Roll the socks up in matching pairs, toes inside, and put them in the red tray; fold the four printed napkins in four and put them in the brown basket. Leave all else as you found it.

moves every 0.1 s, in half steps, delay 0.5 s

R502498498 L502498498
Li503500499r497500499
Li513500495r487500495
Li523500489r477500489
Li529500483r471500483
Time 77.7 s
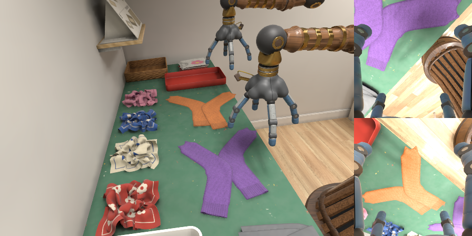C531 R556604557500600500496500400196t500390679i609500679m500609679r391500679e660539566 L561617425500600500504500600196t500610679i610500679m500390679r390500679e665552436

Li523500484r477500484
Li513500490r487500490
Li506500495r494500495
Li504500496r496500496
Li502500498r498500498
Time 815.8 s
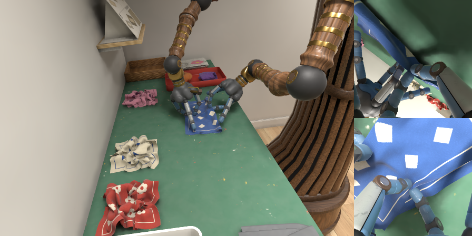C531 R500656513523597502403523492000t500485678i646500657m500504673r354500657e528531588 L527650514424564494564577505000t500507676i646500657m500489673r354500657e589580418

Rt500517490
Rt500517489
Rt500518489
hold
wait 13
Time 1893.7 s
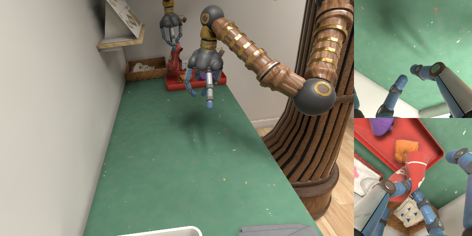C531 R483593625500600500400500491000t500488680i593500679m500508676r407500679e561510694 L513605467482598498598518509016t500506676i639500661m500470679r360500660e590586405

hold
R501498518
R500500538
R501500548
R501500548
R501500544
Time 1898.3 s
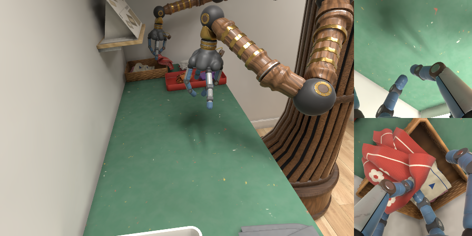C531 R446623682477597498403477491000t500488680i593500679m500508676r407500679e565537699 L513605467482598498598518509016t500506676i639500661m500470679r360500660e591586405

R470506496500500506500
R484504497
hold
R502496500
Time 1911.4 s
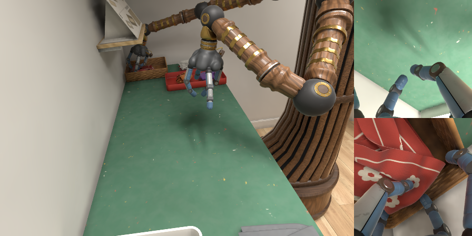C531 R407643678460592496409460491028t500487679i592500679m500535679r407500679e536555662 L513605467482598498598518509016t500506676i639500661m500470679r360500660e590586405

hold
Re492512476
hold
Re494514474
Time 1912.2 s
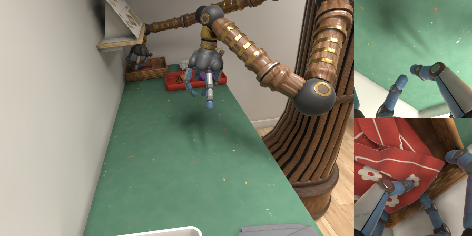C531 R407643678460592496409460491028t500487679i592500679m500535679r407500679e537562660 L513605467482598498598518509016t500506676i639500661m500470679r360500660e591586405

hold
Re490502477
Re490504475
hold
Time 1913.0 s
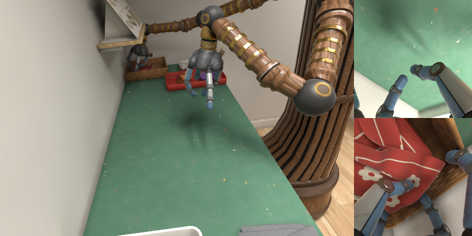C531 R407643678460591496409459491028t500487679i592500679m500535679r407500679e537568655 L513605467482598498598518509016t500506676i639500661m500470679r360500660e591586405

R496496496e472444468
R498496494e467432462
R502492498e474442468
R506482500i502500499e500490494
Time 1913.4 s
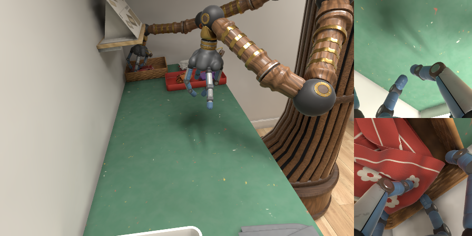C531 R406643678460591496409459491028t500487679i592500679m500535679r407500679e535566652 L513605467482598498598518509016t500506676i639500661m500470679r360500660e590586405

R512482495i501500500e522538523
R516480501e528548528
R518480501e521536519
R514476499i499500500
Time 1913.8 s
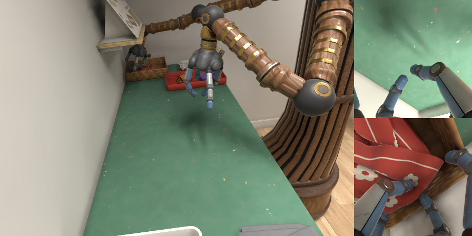C531 R403643678459591496409459491028t500487679i592500679m500535679r407500679e528554646 L513605467482598498598518509016t500506676i639500661m500470679r360500660e590586405

R514478497
R512476497
R512480499
R508486499
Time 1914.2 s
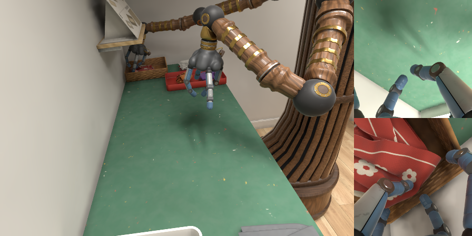C531 R405639678460591496409460491028t500487679i593500679m500535679r407500679e534564652 L513605467482598498598518509016t500506676i639500661m500470679r360500660e590586405

hold
hold
hold
hold
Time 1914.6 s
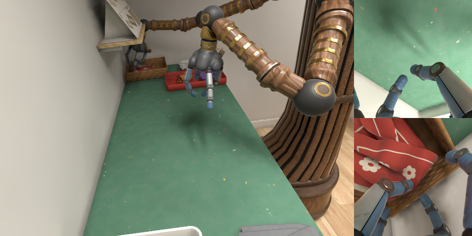C531 R406634678460591496409460491028t500487679i592500679m500535679r407500679e537568655 L513605467482598498598518509016t500506676i639500661m500470679r360500660e591586405

hold
R504498500
R502498500
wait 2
Rt500502500i498500500m500504500r503500500
Rt500525483i482500502m500508499r518500502
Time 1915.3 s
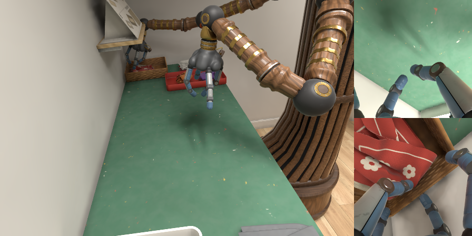C531 R406634678460591496409460491028t500487679i592500679m500535679r407500679e537567656 L513605467482598498598518509016t500506676i639500661m500470679r360500660e591586405

Rt500528478i483500502m500508499r517500502
Rt500526477i488500503m500510500r512500503
Rt500513487i490500502m500511501r510500502
Ri490500502m500512501r510500502
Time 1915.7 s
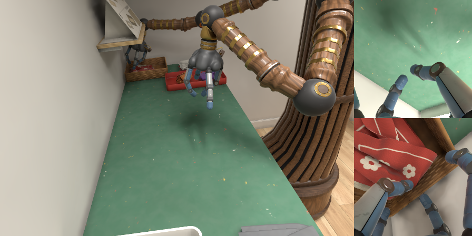C531 R406634678460591496409460491028t500487679i592500679m500535679r408500679e536567655 L513605467482598498598518509016t500506676i639500661m500470679r360500660e590586405

Rt500503494i488500501m500512500r512500501
Ri488500501m500512500r512500501
Ri488500501m500511500r512500501
Rt500501496i488500500r512500500
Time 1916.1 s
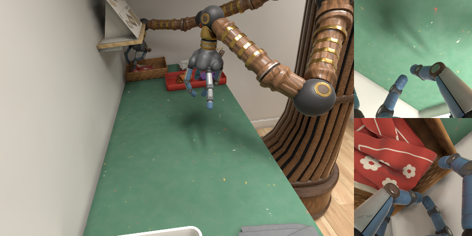C531 R406634678460591496409460491008t500518655i576500682m500545678r424500682e536567655 L513605467482598498598518509016t500506676i639500661m500470679r360500660e591586405

Rt500501496i487500500r512500500
Ri487500499r513500499
Ri487500499r512500499
R508496499i487500498r512500499
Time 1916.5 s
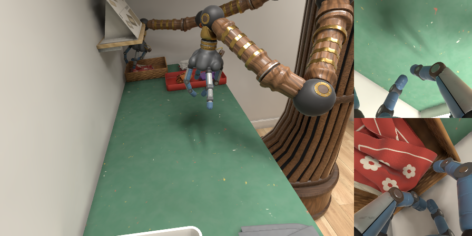C531 R406634678460591496409460491017t500523648i562500683m500559679r438500683e536567655 L513605467482598498598518509016t500506676i639500661m500470679r360500660e591586405

R522490501500500498500t500500501i487500498r512500498
R536484502502500494500t500500502i488500498r512500498
R542480503501500492500i488500497r512500497
R542480503499500492500t500499502i491500498r510500498
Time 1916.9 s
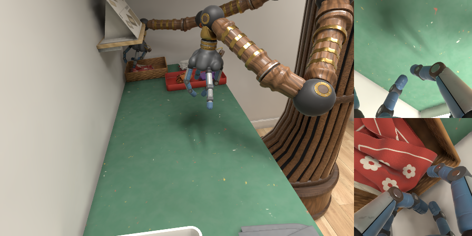C531 R406634678460591496409460491021t500524644i547500683m500564679r452500683e536567655 L513605467482598498598518509016t500506676i639500661m500470679r360500660e591586405

R542480505499500490500t500499502r507500498
R542480503501500490500
R540480503501500492500
R540482503499500490500
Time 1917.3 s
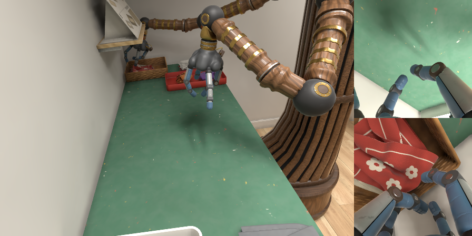C531 R411632678462593497408462491021t500524646i532500681m500565679r467500681e541573659 L513605467482598498598518509016t500506676i639500661m500470679r360500660e591586405

R542482505499500490500
R538480504499500492500
R526488502500500494500
hold
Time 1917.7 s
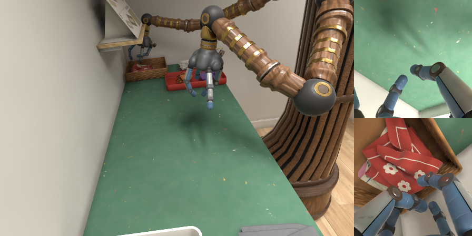C531 R420628679468595498406468491022t500523648i525500679m500565679r475500679e545577663 L513605467482598498598518509016t500506676i639500661m500470679r360500660e591586405

hold
hold
hold
hold
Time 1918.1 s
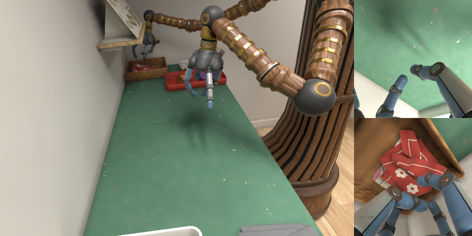C531 R428624680473596498404473491022t500523648i525500679m500565679r475500679e548579665 L513605467482598498598518509016t500506676i639500661m500470679r360500660e590586405

Ri507500500m500517500r493500500
hold
Rm500517499
Ri503500500
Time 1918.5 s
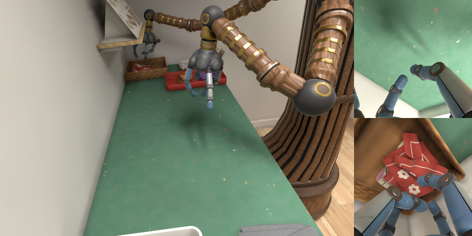C531 R428625680474597497404474491022t500523648i525500679m500565679r475500679e548579665 L513605467482598498598518509016t500506676i639500661m500470679r360500660e590586405

Rm500504500
hold
hold
hold
hold
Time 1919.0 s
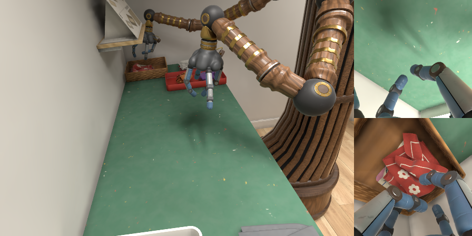C531 R428625680474597497404474491039t500523648i531500679m500582679r469500679e548579665 L513605467482598498598518509016t500506676i639500661m500470679r360500660e590586405

R508514497
R516530497
R520540499500500498500
R518538499
R518538499
R518536499
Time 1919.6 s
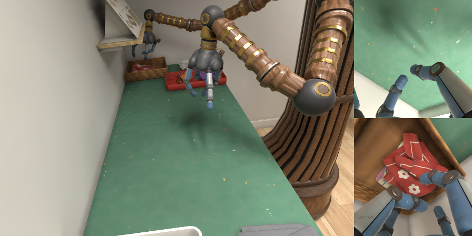C531 R429626680474597497404474491042t500523648i532500679m500585679r468500679e548579665 L513605467482598498598518509016t500506676i639500661m500470679r360500660e590586405

R518536499502500498500
R518534499
R512520499
hold
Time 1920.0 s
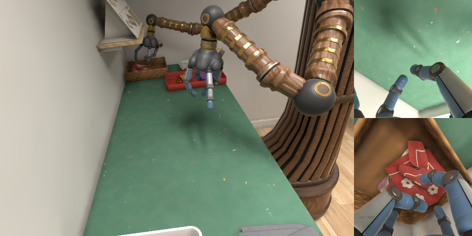C531 R433635680475597497404475491042t500523648i532500679m500584679r468500679e552585665 L513605467482598498598518509016t500506676i639500661m500470679r360500660e590586405

hold
hold
hold
hold
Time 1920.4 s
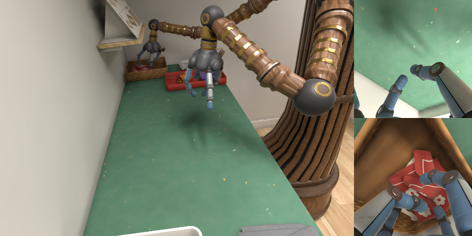C531 R436642680476597498403476491042t500523648i532500679m500584679r468500679e555590664 L513605467482598498598518509016t500506676i639500661m500470679r360500660e590586405

R500498498
hold
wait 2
R504510500
R504524500
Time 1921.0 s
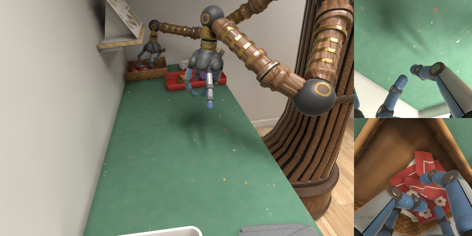C531 R435642680476597498403476491042t500523648i532500679m500584679r468500679e554590664 L513605467482598498598518509016t500506676i639500661m500470679r360500660e590586405

R504530500502500500500
R504528500
R502518500
R502508500
R504504500
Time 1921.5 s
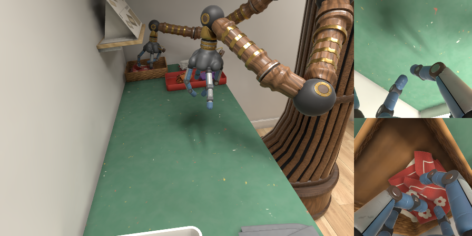C531 R435644680476597498403476491042t500523648i532500679m500584679r468500679e555590663 L513605467482598498598518509016t500506676i639500661m500470679r360500660e590586405

R504506498
R502504498
R502504500
hold
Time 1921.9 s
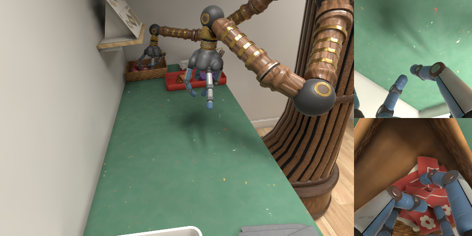C531 R435649680476597499403476491042t500523648i532500679m500584679r468500679e555592662 L513605467482598498598518509016t500506676i639500661m500470679r360500660e590586405

hold
hold
hold
hold
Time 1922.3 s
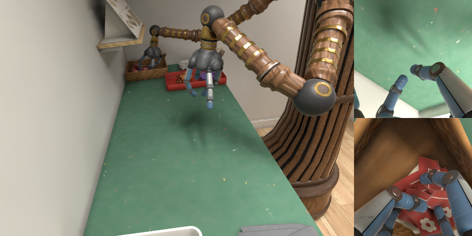C531 R435651680476597499403476491042t500523648i532500679m500584679r468500679e555592662 L513605467482598498598518509016t500506676i639500661m500470679r360500660e590586405

Ri508500499r492500499
hold
Ri509500500r491500500
Ri508500501r492500501
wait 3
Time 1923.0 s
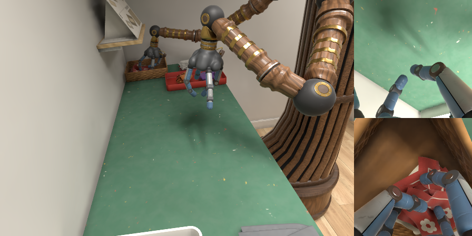C531 R436651680476597499403476491042t500523648i535500678m500584679r465500678e555592662 L513605467482598498598518509016t500506676i639500661m500470679r360500660e590586405

Rt500501499
Rt500501496
hold
Rt500500497
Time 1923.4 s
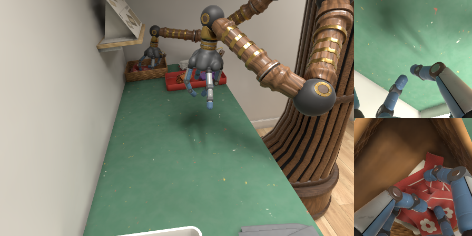C531 R436651680476597499403476491042t500523648i543500679m500584679r457500678e555592662 L513605467482598498598518509016t500506676i639500661m500470679r360500660e590586405

hold
hold
R498498498500504500500
R494498498498508500500t500500501
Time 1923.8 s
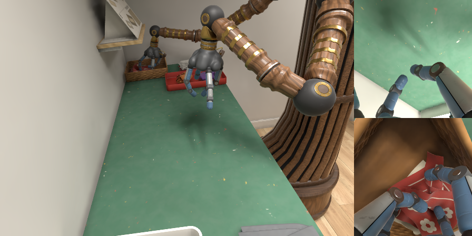C531 R436651680476597499403476491041t500524645i544500679m500584679r457500679e555592662 L513605467482598498598518509016t500506676i639500661m500470679r360500660e590586405

R492496499496508500500
R492496499496508500500t500500502
Rt500500503
R500498500500502502500t500499503
hold
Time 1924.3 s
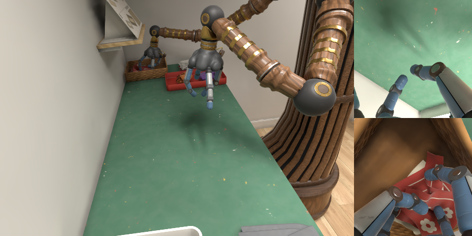C531 R435651680476597499403476493041t500524643i544500679m500584679r456500679e554591662 L513605467482598498598518509016t500506676i639500661m500470679r360500660e590586405

Rt500500498
Rt500501497
hold
Ri511500500r489500500
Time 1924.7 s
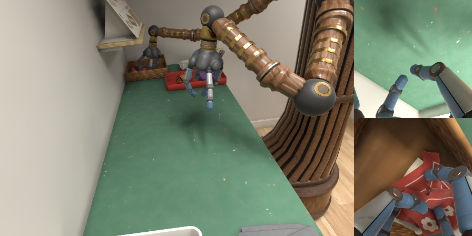C531 R433651680476597498403476498041t500524647i544500679m500584679r456500679e553590661 L513605467482598498598518509016t500506676i639500661m500470679r360500660e590586405

hold
Rt500500501
hold
Rt500499502i501500500
hold
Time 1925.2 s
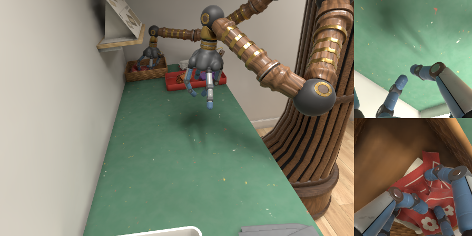C531 R433651680476597498403476498041t500524644i545500679m500584679r456500679e553590661 L513605467482598498598518509016t500506676i639500661m500470679r360500660e590586405

Rt500500498
Rt500501497
hold
Rt500500499
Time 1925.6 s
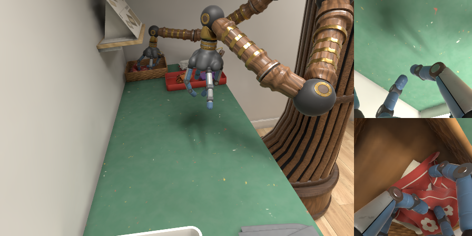C531 R433651680476597498403476498041t500524645i555500679m500584679r447500678e553590661 L513605467482598498598518509016t500506676i639500661m500470679r360500660e590586405

hold
hold
Rt500500501
Rt500500502
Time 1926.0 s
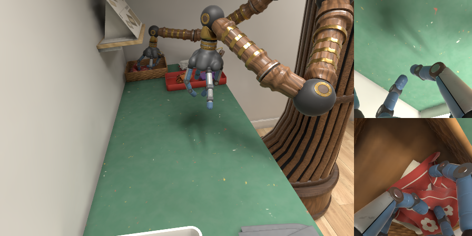C531 R433651680476597498403476498041t500524643i555500679m500584679r447500678e553590661 L513605467482598498598518509016t500506676i639500661m500470679r360500660e590586405

R498498500500504500500e490486501
R494498500500508500500t500499502
R492498499502508500500
R492500497500508500500t500500498
R496498498500506500500t500501497
R500498500
hold
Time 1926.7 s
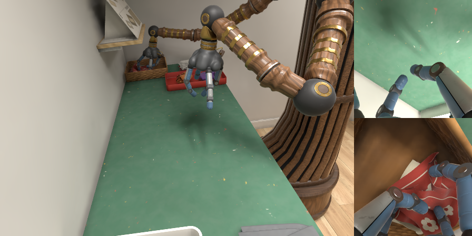C531 R432651680476597499403476501041t500524645i555500679m500584679r447500678e552589661 L513605467482598498598518509016t500506676i639500661m500470679r360500660e590586405

hold
Rt500500501i513500500r487500501
hold
Rt500499502
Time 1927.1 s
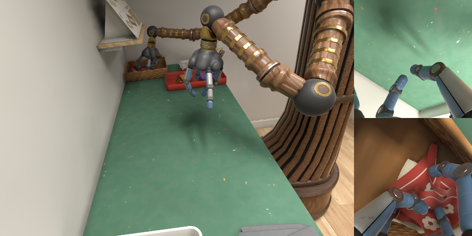C531 R431651680476597501403476505040t500524643i555500679m500584679r446500678e551588660 L513605467482598498598518509016t500506676i639500661m500470679r360500660e590586405

Rt500499502i504500500r494500500
Rt500499503
Rt500500501
Rt500501497
hold
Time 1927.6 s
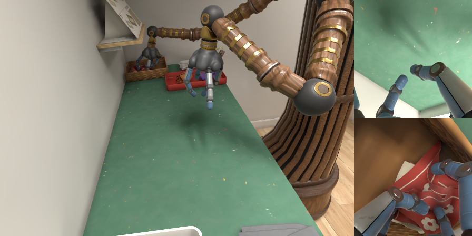C531 R431651680476597501403476505040t500525644i565500679m500584679r437500679e551588660 L513605467482598498598518509016t500506676i639500661m500470679r360500660e590586405

hold
hold
hold
Rt500499501
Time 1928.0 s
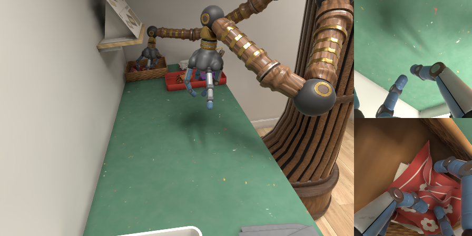C531 R431651680476597501403476505041t500524646i567500679m500584679r434500679e551588660 L513605467482598498598518509016t500506676i639500661m500470679r360500660e590586405

hold
Rt500500502
Rt500500502
Rt500500502
hold
Rt500500498i508500500r489500500
Rt500500497
hold
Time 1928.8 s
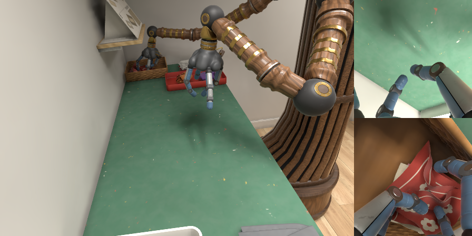C531 R431651680476597501403476505041t500524645i567500679m500584679r434500679e551588660 L513605467482598498598518509016t500506676i639500661m500470679r360500660e590586405

Rt500500499
hold
hold
Rt500500501
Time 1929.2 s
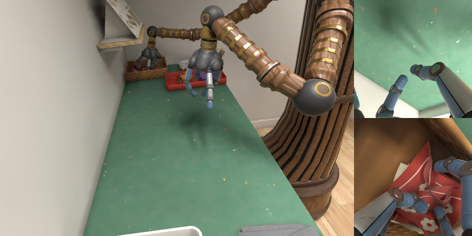C531 R431651680476597501403476505041t500524645i571500679m500584679r429500679e551588660 L513605467482598498598518509016t500506676i639500661m500470679r360500660e590586405

hold
Rt500500502
Rt500500503
Rt500500501
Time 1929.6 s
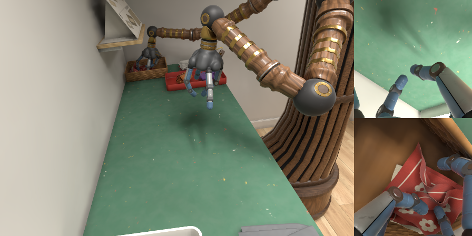C531 R431651680476597501403476505041t500524643i575500679m500584679r424500679e551588660 L513605467482598498598518509016t500506676i639500661m500470679r360500660e590586405

Rt500500498
hold
Rt500500498
R502494500
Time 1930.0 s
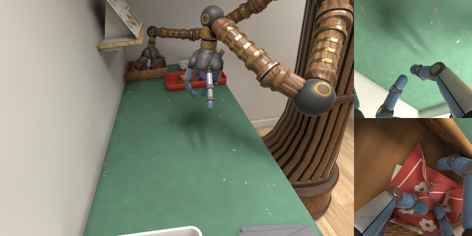C531 R431651680476597501403476505041t500524645i575500679m500584679r424500679e551588660 L513605467482598498598518509016t500506676i639500661m500470679r360500660e590586405

R504484500
R504476498
R502474498t500500501
R502474498t500500502
R502474498
R500470502502498500500t500499502
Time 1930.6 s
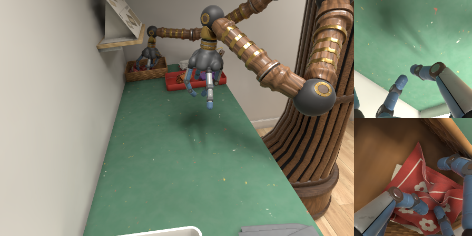C531 R431650680476597501403476505041t500524643i575500679m500584679r424500679e551588661 L513605467482598498598518509016t500506676i639500661m500470679r360500660e590586405

R499462510502492500500
R499458514500488500500t500500498
R499458516500488500500t500501497
R499456514500488500500
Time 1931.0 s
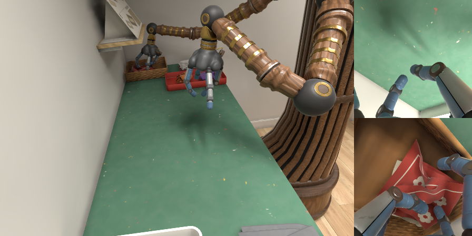C531 R431645679476597501403476505041t500524645i575500679m500584679r423500679e551587661 L513605467482598498598518509016t500506676i639500661m500470679r360500660e590586405

R499456514500488500500
R501466510500490500500
R502482504t500500501
hold
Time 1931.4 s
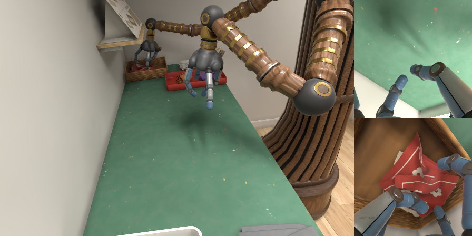C531 R430637682476597500403476497041t500524644i575500679m500584679r423500679e549583664 L513605467482598498598518509016t500506676i639500661m500470679r360500660e590586405

Rt500499502
Rt500499502
Rt500497506i487500501r515500500
Rt500498504r514500501
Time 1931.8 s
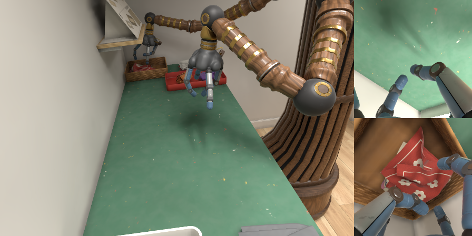C531 R430630684476597498403476490040t500525643i575500679m500584679r423500679e548579665 L513605467482598498598518509016t500506676i639500661m500470679r360500660e591586405

Rt500499500i487500500r513500500
Ri487500500r512500500
Rt500500498i487500500r512500500
Ri488500500r512500500
Ri490500499r512500500
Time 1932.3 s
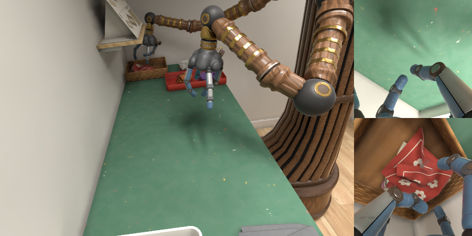C531 R430630684476597498403476491043t500522648i569500680m500584679r430500679e548579665 L513605467482598498598518509016t500506676i639500661m500470679r360500660e590586405

hold
Rt500500501
hold
Rt500499502
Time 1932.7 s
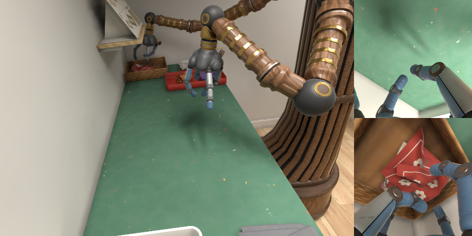C531 R430630684476597498403476491043t500522646i553500680m500584679r445500679e548579665 L513605467482598498598518509016t500506676i639500661m500470679r360500660e590586405

Rt500499502
Rt500499503
Rt500500501i493500502r507500501
Rt500501497
